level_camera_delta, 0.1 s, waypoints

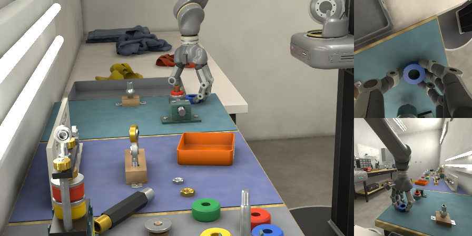R 34 521 1952, 1 100 0, 94 -1 -34, 50, tips 0 -35 175, 30 22 177, 0 39 178, -30 24 177. Camera 1399, -1 29 96, 100 3 0

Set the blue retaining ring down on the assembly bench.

R501499501500500500486t500531488i500490496m500478495r500486495
